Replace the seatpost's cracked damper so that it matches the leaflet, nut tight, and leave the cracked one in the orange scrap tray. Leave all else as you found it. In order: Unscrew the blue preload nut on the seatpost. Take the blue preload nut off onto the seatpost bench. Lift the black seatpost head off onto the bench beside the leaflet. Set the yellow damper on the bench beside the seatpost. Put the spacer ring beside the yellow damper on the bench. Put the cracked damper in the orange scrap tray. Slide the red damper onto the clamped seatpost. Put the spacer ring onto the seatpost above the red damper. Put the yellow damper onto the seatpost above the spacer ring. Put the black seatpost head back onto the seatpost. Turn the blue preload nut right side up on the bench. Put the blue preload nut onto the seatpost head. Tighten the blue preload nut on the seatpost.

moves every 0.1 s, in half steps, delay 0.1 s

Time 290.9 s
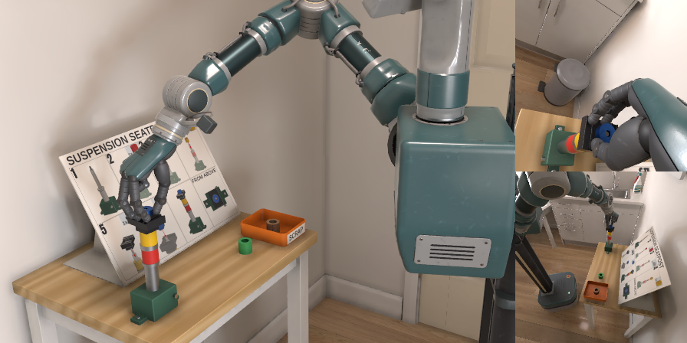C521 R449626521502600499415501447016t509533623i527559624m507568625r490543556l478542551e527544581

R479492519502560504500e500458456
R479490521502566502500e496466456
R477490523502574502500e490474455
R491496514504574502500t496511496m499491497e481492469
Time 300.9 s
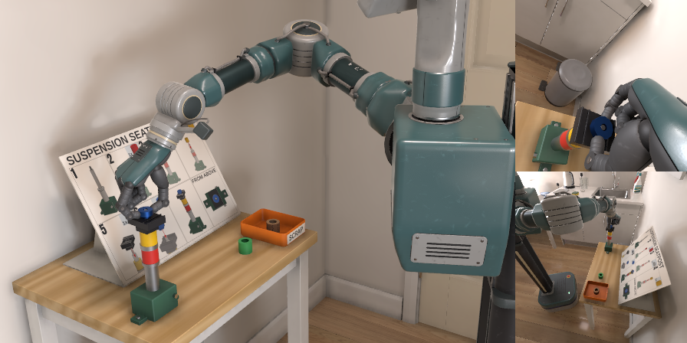C521 R446629525500600500418501443011t518529606i518565608m506545563r490543556l478542551e526564592

R502498496500582500500e478520493
R500498496500590502500e463530484
R500498496500598502500
R500498496500608500500
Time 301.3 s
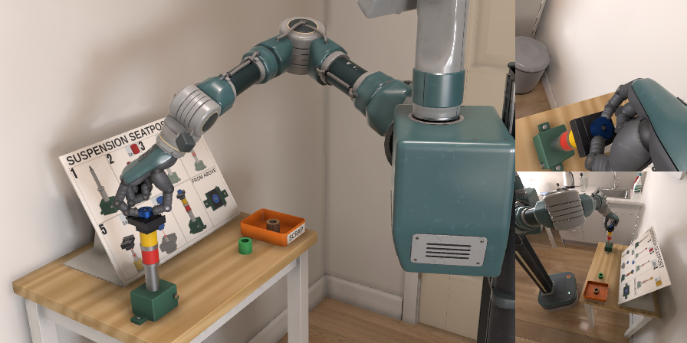C521 R446629525500600500400500499012t518528606i518565608m506545563r490543556l478542551e522565589

R500496496500614500500e433476423
R500496496502614500500e434478413
R500496498502614500500e440480409
R498496498500614500500
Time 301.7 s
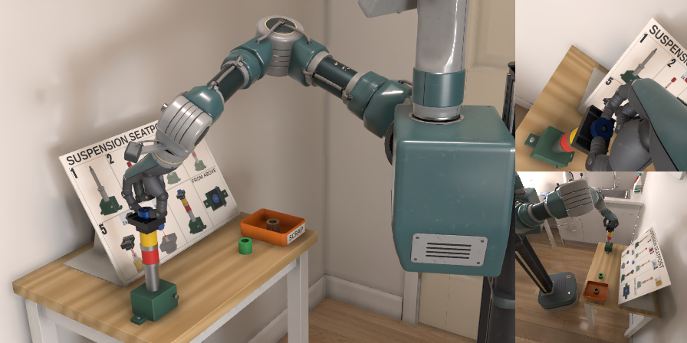C521 R447629524500600499430501571012t517528607i518564608m506545563r490543556l478542551e509561575

R498496498500614500500e456492414
R500496498500614500500e466480410
R498496498500614500500e470492421
R498496498500612500500t502508497i501492496
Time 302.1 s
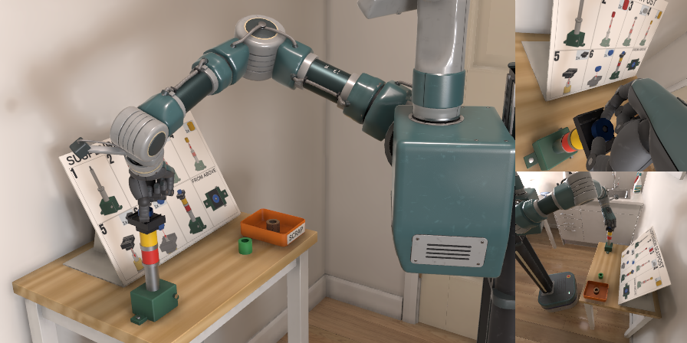C521 R447629524500600500505500600012t516528607i518564608m506545563r490543556l478542551e500558556

R498496498500586500500t501503499i500496499
R500496498498550500500t501500500i501500500
R502496496498522500500t500498500i500501500
Rt500498500i500501499
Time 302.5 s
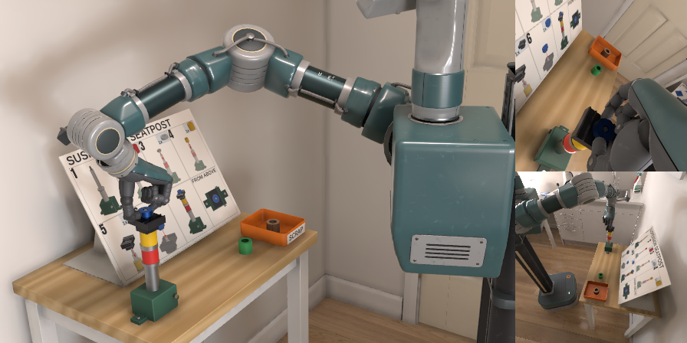C521 R446629524499600501561500579013t515528607i517566609m506545563r490543556l478542551e495562549

Rt500497500i499501499
Rt500495499i500504499m500500501r500500501
Ri500505499m500499505r500498503l501498503
R502498498500496500500t501498500m500500506r500498506l501498506
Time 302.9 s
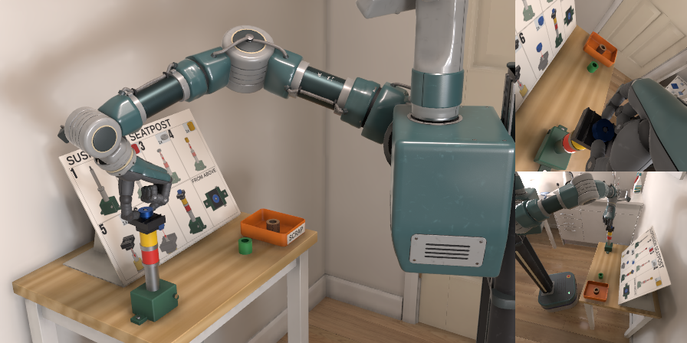C521 R446629524500600500564500577018t515524607i517568608m506545563r490543556l478542551e495562549

R502498498500484500500t501500500m500500506r500499504
R502498498500460500500m500500505r500500502l500500502e508484504
R502498498500424498500i500499500m500499505r500500502l500500502
R502498498500398498500
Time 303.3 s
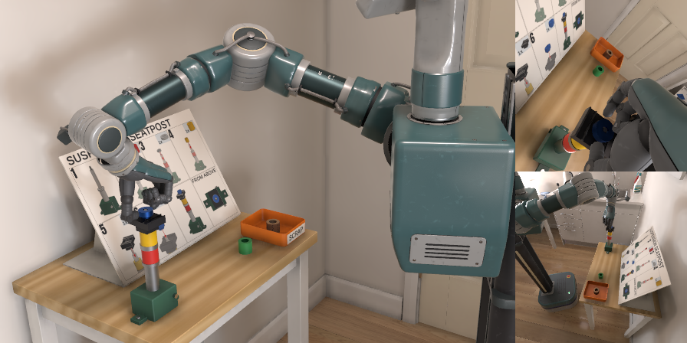C521 R446629524500600500546500589021t516522606i517572607m506545571r490541562l479540556e497559551

R502498500500390500500r500500502e534468548
R502500500500388500500r500500502l500500502
R502500500500388498500r500500502
R500500498500388498500r500500502e551492576
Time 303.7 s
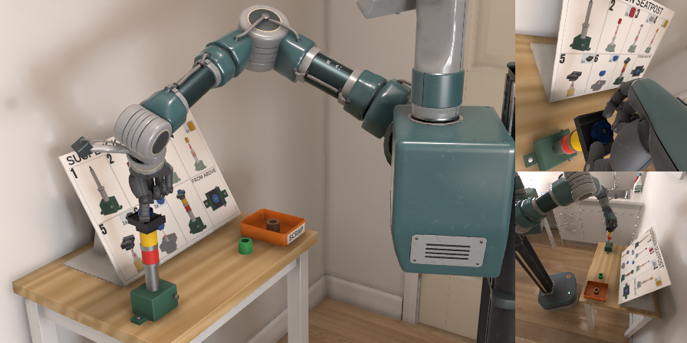C521 R446629524500600499477501597020t516522606i517571607m506544574r490541564l479539558e503554560

R500500498500388500500
R502498498500388500500
R502500498500390500500e560526585
R500500500500394500500
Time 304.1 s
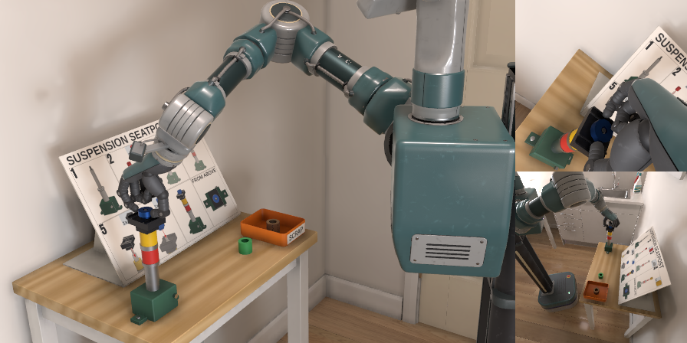C521 R446629524501600500412501548020t516522606i517571607m506544574r490541566l478539559e515555577

R500500498500404500500
R498500500500412500500
R498500500498418500500e524534533
R498502500498424500500
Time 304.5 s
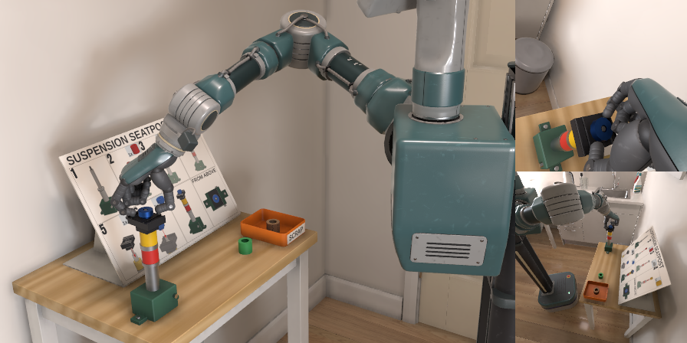C521 R446629524500600501403501478020t516522606i517571607m506544574r490541566l478539559e524561590

R498500496500426500500e499562522
R498502496500422500500e485590517
R500502498500416498500e472602505
R502502498500410498500e461594488
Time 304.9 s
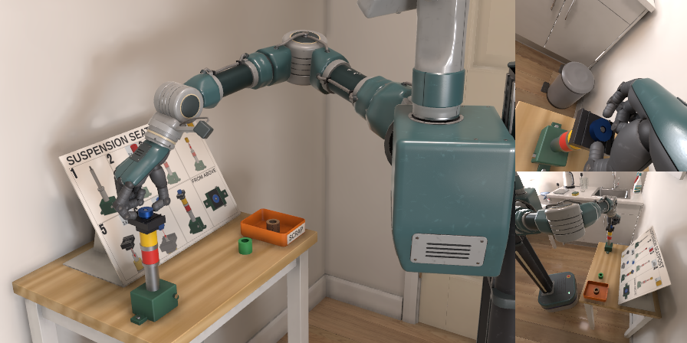C521 R446629524500600500430500429020t516522606i517571607m506544574r490541566l478539559e524574594

R502502496500400500500
R502500494500392500500
R502498494502388500500
R502498494502396500500t500501500
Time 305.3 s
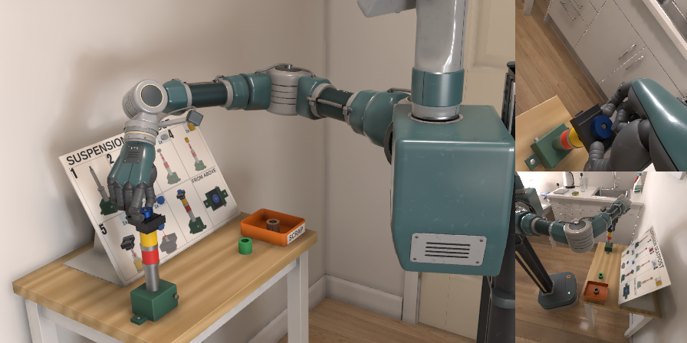C521 R446629524500600500504500400020t516522606i517571607m506544574r490541566l478539559e510589584

R502498494500422500500
R502500496500452500500
R502500500502480500500
Re494488492
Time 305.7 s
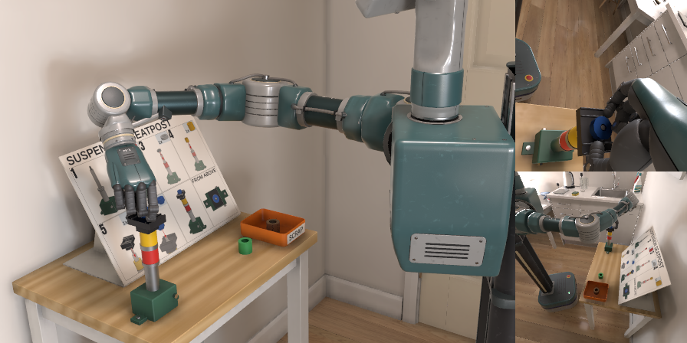C521 R446629524500600499550499413020t516523606i517571607m506544574r490541566l478539559e503590576

R502498498502500500500
hold
hold
hold
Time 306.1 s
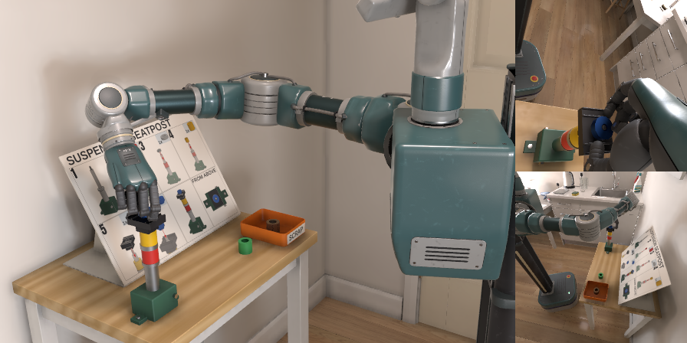C521 R446629524500600500552500415020t516523606i517571607m506544574r490541566l478539559e503589576

R502500498i500499500
Rt500502500i500498500
Rt501500500i500500501
R502500498t500503499i500497499
Rt501509497i501492497m500500497r500500497l501500498
Rt501515495i502486494
R502500498t503521492i504481491m500500497r500500497l501500497
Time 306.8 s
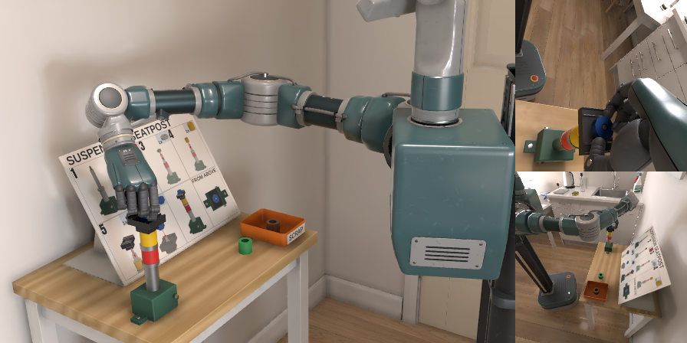C521 R446629524500600500552500415012t517528605i518566606m506544572r490541564l479539558e503589576

Rt503521491i504481490m500500497r500500497
Rt503522490i502480489m500500497l500500498
Rt504522489m500500497r500500497l500500498
Rm500500497l500500498
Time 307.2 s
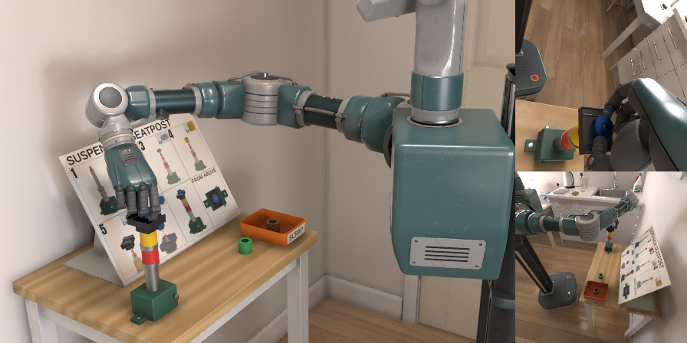C521 R446629524500600500552500414010t516530606i519566607m506544568r490540561l479540556e503588576

Ri502479488m500500497r500500497l500501498
hold
Rm500500497r500501498l500501498
hold
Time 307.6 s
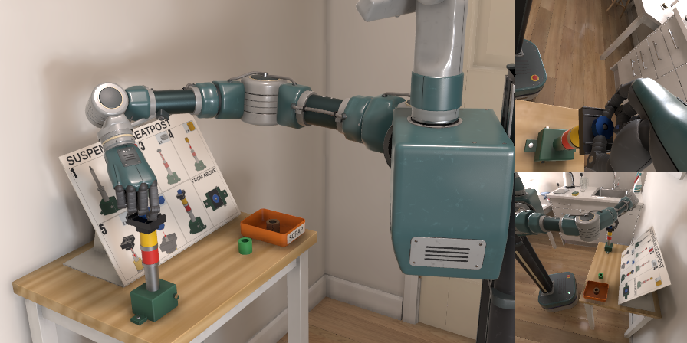C521 R446629524500600500552500415009t516530605i518565606m506544565r490540558l479540553e503588576

hold
R502500498500510500500t504521489i504480489m500501499r499501499l500501499
R502500498500526500500
R502500498500552500500
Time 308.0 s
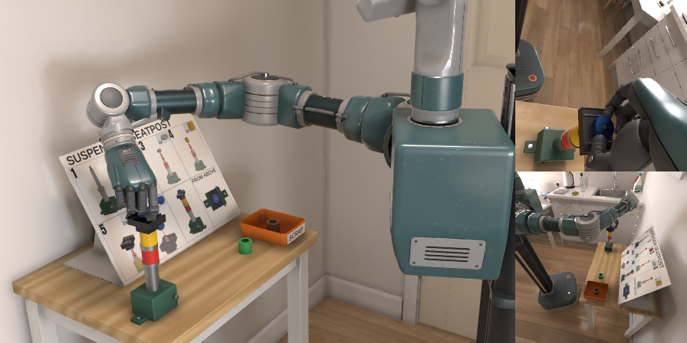C521 R446629524500600500547500412010t517530605i518565606m506545563r490542557l478541552e503589576

R502500498500578502500r500501499e547496556
R502500500500592502500
R502500500500594502500
R502500498500594502500e556480547
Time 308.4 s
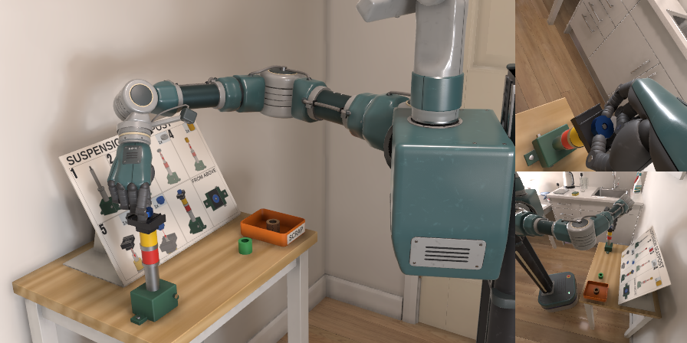C521 R446629525500600500492500400010t517530605i518565606m506545562r490542556l478542551e513588587

R502500498500594502500
R502500498500592502500
R502498498498586502500e526462511
R502498496498582500500
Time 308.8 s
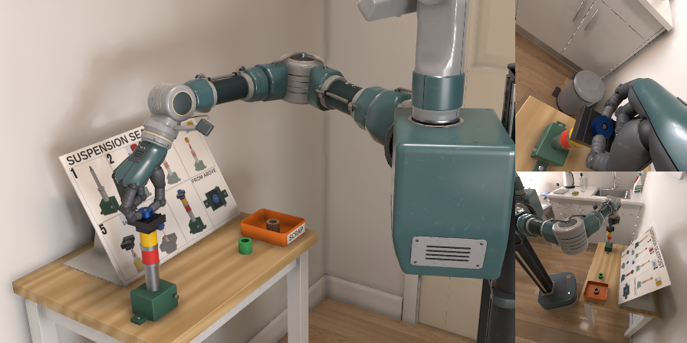C521 R446629525500600501432500427010t517530605i519565606m506545562r490543556l478542551e523582595

R500498496500578500500
R500498496500570500500
R500498496500560500500
R500498496502550500500e485482485
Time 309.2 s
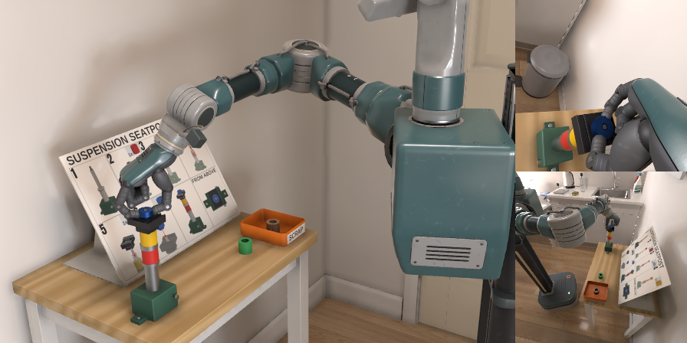C521 R446629525500600499404500472010t517530605i519565606m506545562r490543556l478542551e525576595

R498496496502540500500
R498496496502534500500
R498496498500528500500
R498496498500524500500
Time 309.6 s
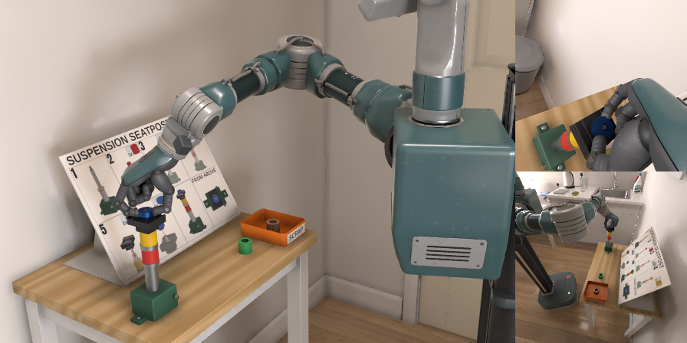C521 R446629525500600500400500500010t517530605i519565607m506545562r490543556l478542551e521573592

R498496498502522500500
R498496496502520500500
R498496496502520500500e489488487
R498496498502520498500
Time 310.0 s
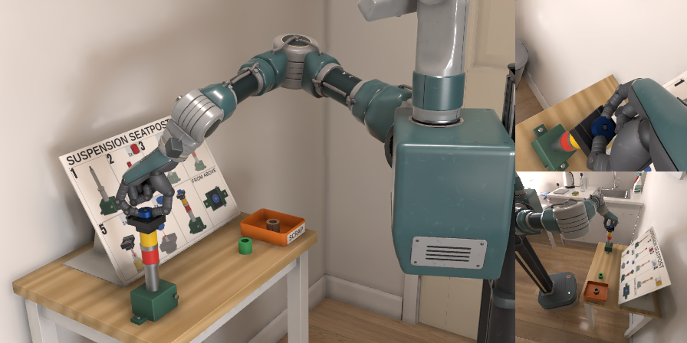C521 R447630525500600499401500515010t516530605i519565607m506545562r490543556l478542551e519572590

R498496498502520498500
R498496498500520500500
R498496498500520500500
R498496498500520500500
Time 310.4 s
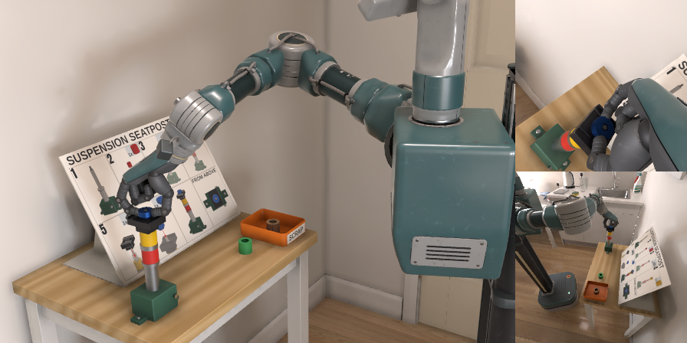C521 R447630525500600499404500528010t516530605i519565607m506545562r490543556l478542551e517570587

R498496498502520498500
R498496498502520498500
R498496498502520500500
R498496498500520500500
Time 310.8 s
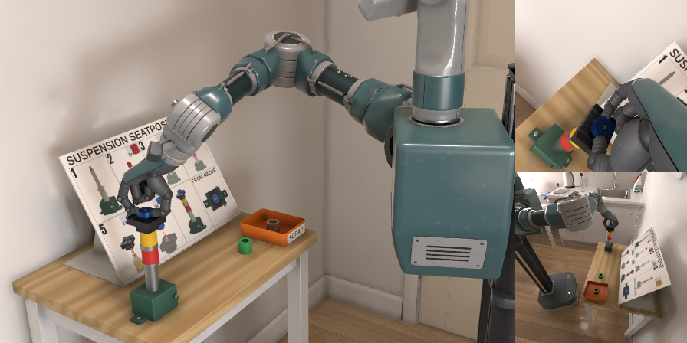C521 R447630525500600500409500541010t516530605i519565607m506545562r490543556l478542551e514570585

R498496498500520500500
R498496498500520498500t506522489e489490483
R498496498502522498500
R498496498502522500500
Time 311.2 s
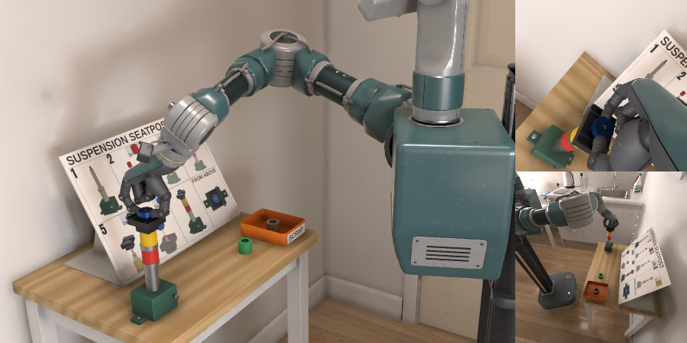C521 R447630525500600499415500553010t516530605i519565607m506545562r490543556l478542551e512569582

R498496498500520500500
R498496498500516498500
R498496498502510498500
hold
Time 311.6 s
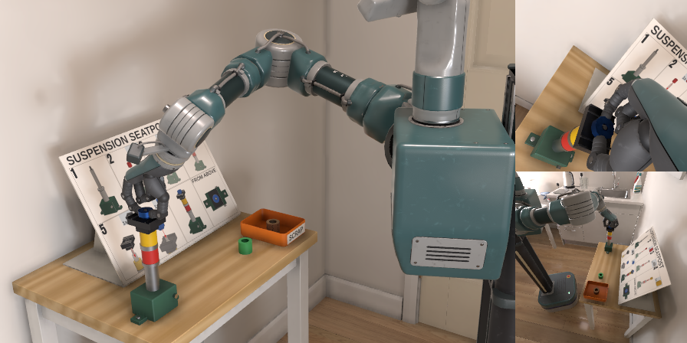C521 R447630524500600499422500563010t516530605i519565607m506545562r490543556l478542551e510568579

hold
R502500498500500500500
hold
hold
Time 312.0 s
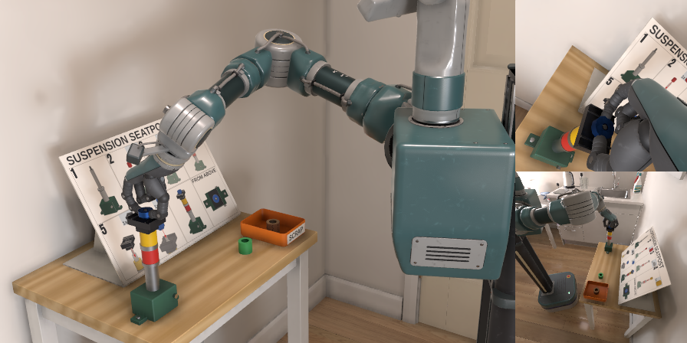C521 R447630525499600499423500563010t516530605i519565607m506545562r490543556l478542551e510568579

hold
R502498498500500500500
hold
hold
hold
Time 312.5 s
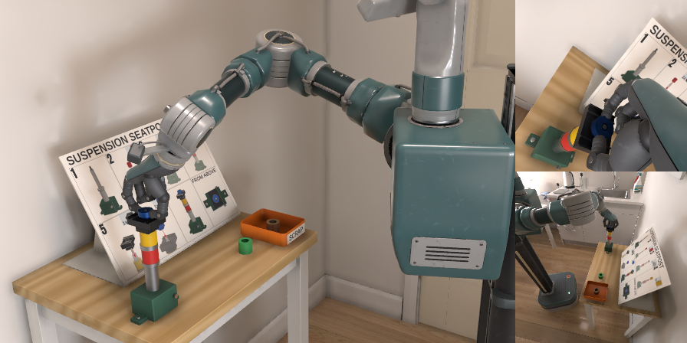C521 R447630525499600499422500563010t517530605i519565607m506545562r490543556l478542551e510568579

Rt505517492i502484492
Rt502506498i501494498
Rt500499500i501500500
Ri500501500
Rt500498500i500501500
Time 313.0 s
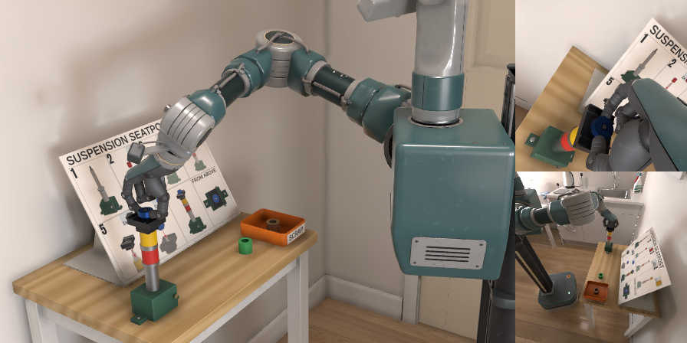C521 R447630525499600499422500563011t517529606i519566607m506545562r490543556l478542551e510568579

Rt500497500i500501499
Rt499495500i499504500m500499502r500499501l500499501
Rt500495500m500499506r500497503l500500503
Rr500498506l501498505
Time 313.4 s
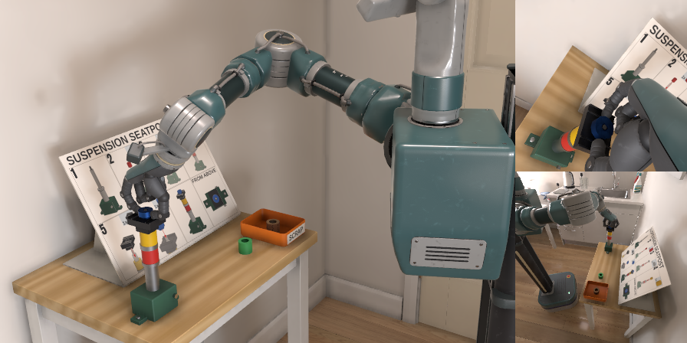C521 R447630525499600499423500563018t516524606i518570607m506544564r490542557l478541552e510568579

Ri499501500m500500506l500499503
Rm500500506r500500503l501498504
Rm500500505r500500502
Rm500500503r500500502l501499503
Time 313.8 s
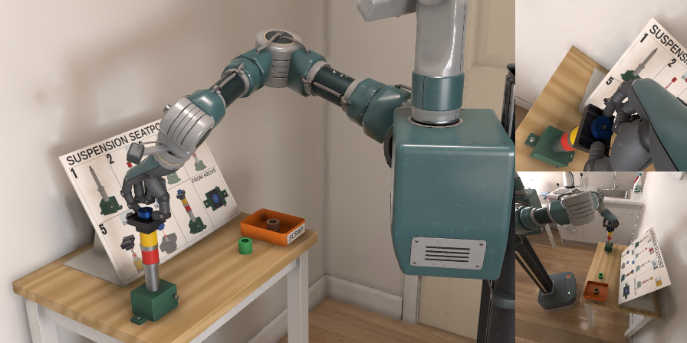C521 R447630525499600499423500563020t516522606i517571607m506544572r490540562l478539557e510568579

Rr500500502
Rr500500502
Rr500500502
R498498498502492498500
R496496498502484498500
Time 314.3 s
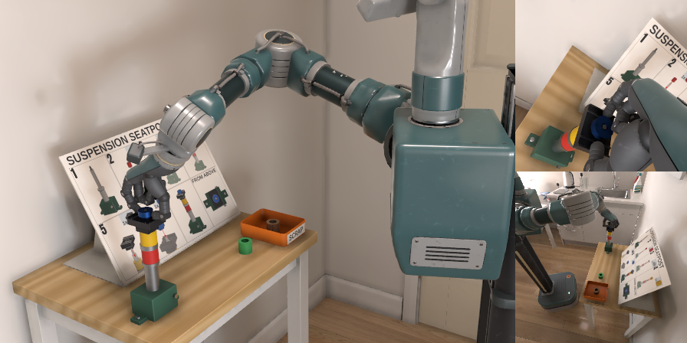C521 R447630525499600499422500563020t516522606i517571607m506544574r490540565l479539559e510568579

R498496498500482500500t500503500i500497500
R500498498500482500500t500500501i500500501
hold
R502500498500496500500t500499500i500501500
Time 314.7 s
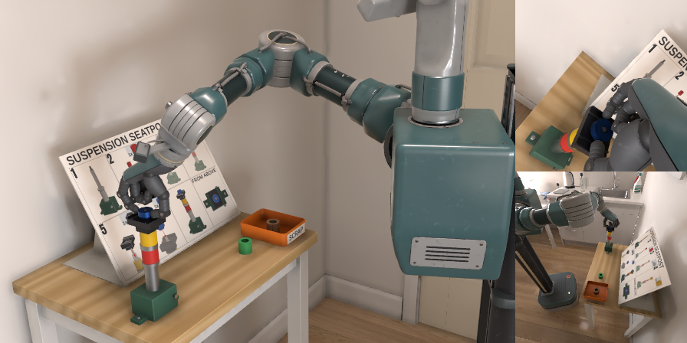C521 R446629525500600500415500552019t517523606i517570608m506544574r490540566l479539559e512569581

hold
hold
R502498496t500502500i500498500
Rt500504499i500496499
Rt500502500i500498500
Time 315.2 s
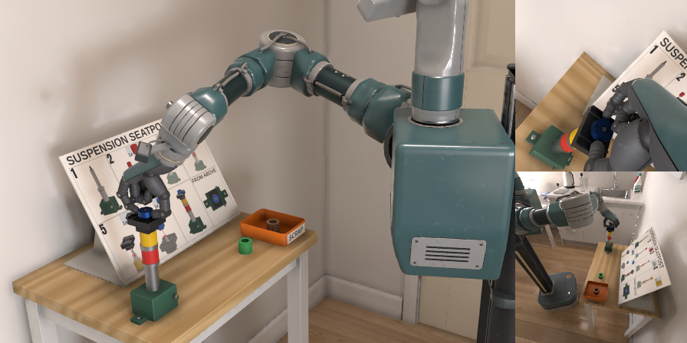C521 R446629525500600500414500552018t517523606i517570608m506544574r490540566l479539559e512569582

R502498498t501506500i501494500
Rt501510501i501490501
Rt501507500i501494500
Rt501508496i502492495m500500498r500501498l500501499
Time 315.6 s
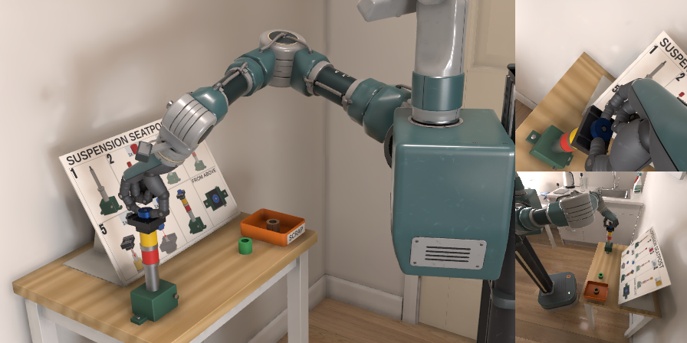C521 R447629525500600500414500552012t517527608i517565609m506544574r490540566l479539559e512569582

Rt502518490i504483488m500500497r500500497l500500497
Rt502523487i504479485m500500497r500500497l501500497
Rt502523488m500500497r500500497l501501497
Rt503526486i501477485m500500497r500500497l501501498
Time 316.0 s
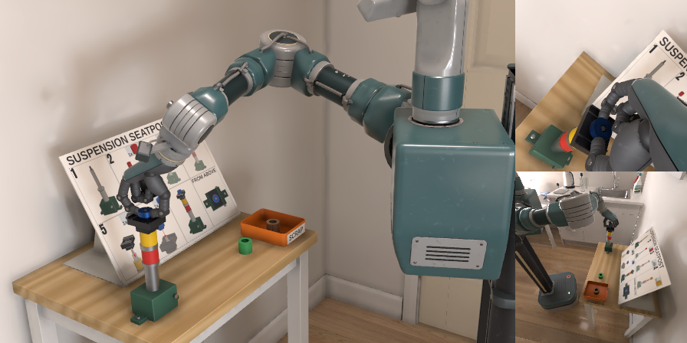C521 R447629525500600500415500552012t516528607i521565608m506544571r490540563l479539556e512569582

Rt505526486m500500497r500500497l500500498
Rm500500497r500500497l500500498
Rm500500497l500500498
hold
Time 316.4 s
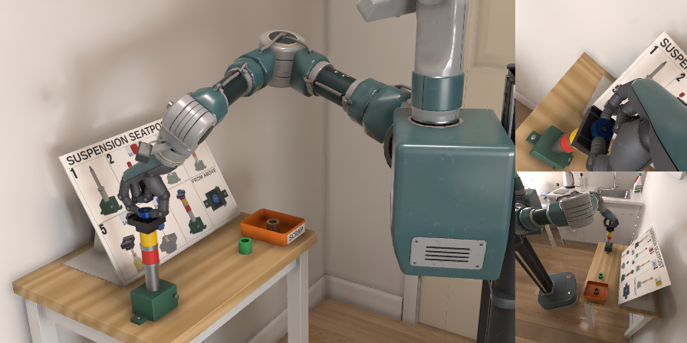C521 R446629525500600500414500552011t517528607i518565608m506544567r490540559l479540554e512569582

Rm500500497r500501498l500501498
hold
hold
Rm500501499r499501499l500501499
R502496500
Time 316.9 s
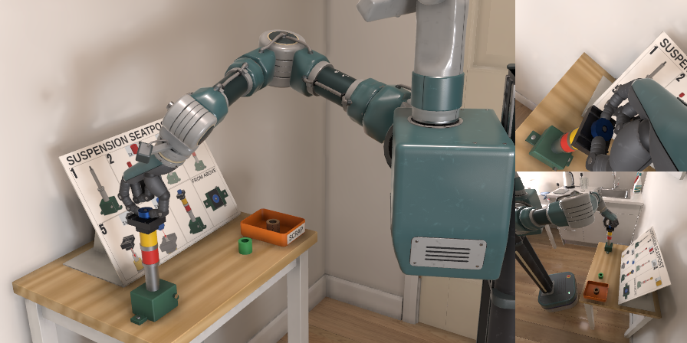C521 R446629525500600500414500551011t517528607i518565608m506544563r490541557l479541551e512569582

hold
Rr500502499
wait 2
R500496498500510500500
R502496498500520500500
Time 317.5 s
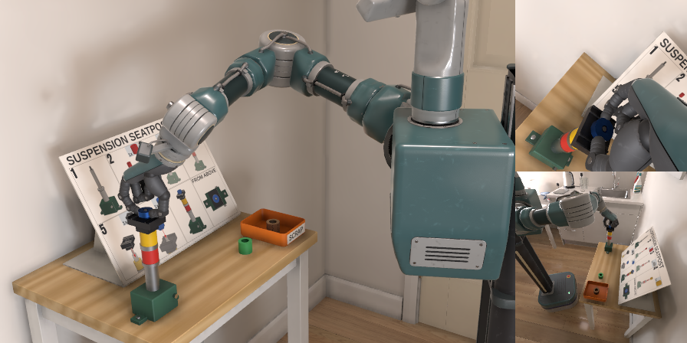C521 R446629525500600500414500551011t517529607i518565608m506545563r490543556l478542551e512569582

R502496498500524500500
R502496500500522500500
R502496500500520500500e491492486
R502496500498520498500
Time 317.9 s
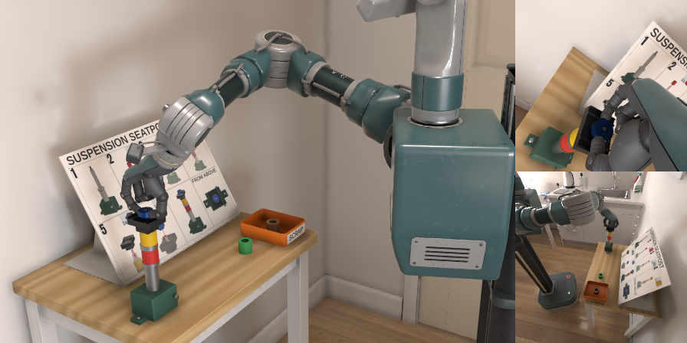C521 R446629525499600500422499563011t517529607i518565608m506545563r490543556l478542551e510568579

R502496498498520498500
R502496498500520500500
R502496498500520500500
R502496500500520500500
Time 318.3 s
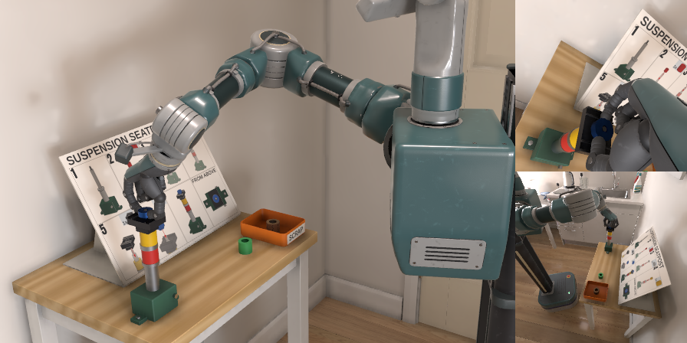C521 R447629524500600500432500573011t517529607i518565608m506545563r490543556l478542551e508567576

R502496500500520500500
R502496500500520500500
R502496500500520500500
R502496500498520500500
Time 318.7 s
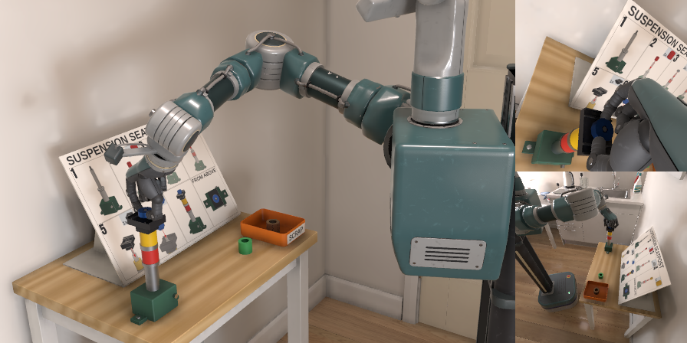C521 R447629524500600500443499582011t516529607i518565608m506545563r490543556l478542551e505568573

R502496500498520500500
R502496498500520498500e491496484
R502496498500520498500
R502496500498520500500e495488484
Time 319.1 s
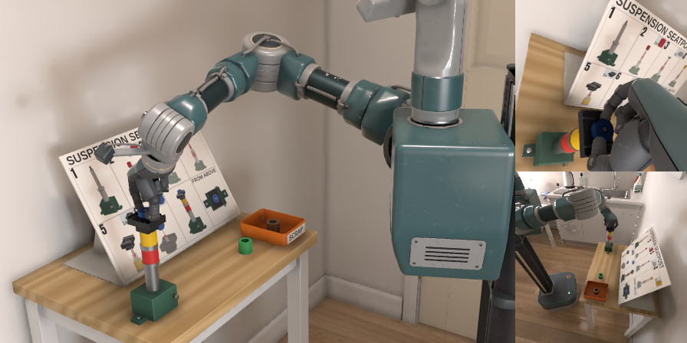C521 R446629524500600501456500590011t515529607i519565608m506545563r490543556l478542551e503567569

R502496500498516500500
R502496500500512500500
R502496500500508500500e496494492
R502496500498508500500e498492494
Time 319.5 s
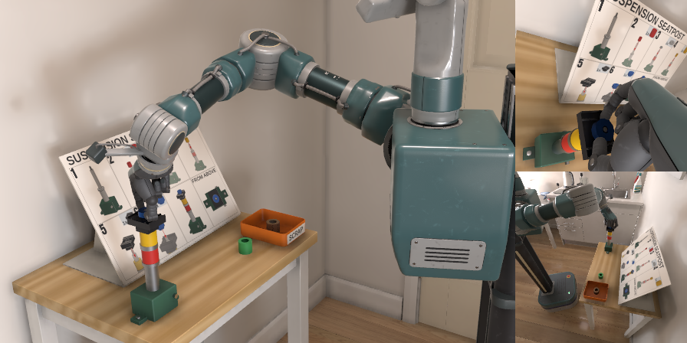C521 R446629524500600500464500593011t514529607i519565608m506545563r490543556l478542551e502566567

R504496500498508500500t508525485e498494494
R504496500500508500500e498496494
hold
hold
